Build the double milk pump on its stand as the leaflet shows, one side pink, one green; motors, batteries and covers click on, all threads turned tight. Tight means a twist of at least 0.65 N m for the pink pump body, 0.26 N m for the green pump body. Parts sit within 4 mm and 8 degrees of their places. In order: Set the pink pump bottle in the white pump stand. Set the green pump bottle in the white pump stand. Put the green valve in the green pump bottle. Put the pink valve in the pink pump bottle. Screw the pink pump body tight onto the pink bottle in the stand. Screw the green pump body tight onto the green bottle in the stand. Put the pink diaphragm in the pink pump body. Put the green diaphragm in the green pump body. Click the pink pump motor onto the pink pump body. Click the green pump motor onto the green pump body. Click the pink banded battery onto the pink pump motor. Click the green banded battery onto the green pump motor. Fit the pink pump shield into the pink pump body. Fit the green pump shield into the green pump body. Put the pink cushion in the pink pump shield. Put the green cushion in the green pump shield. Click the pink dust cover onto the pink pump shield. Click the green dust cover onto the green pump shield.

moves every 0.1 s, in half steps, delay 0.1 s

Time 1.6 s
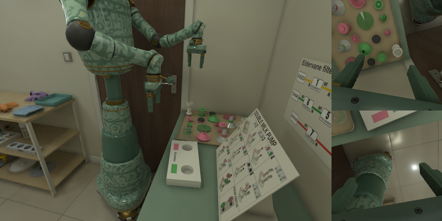C523 R485580442500600499477499403110e429500404 L545544520500600500427500569076e485508557

B500500499
B501499495
B504499486
B507498476
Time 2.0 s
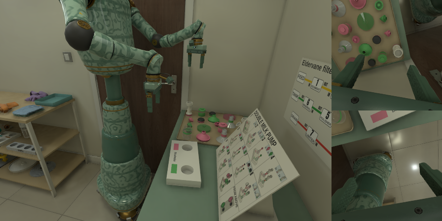C523 R484580440500600499475499403110e428500403 L545544518500600500428500570076e486508556

B509496467
B511495459
B513495451
B515494443
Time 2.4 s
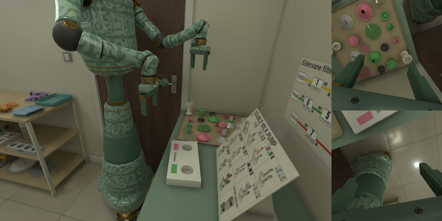C523 R478580429499600499464499407110e417500399 L547544498500600500437500578076e493508544

B516492436
B518492430
B519491426
B521491423
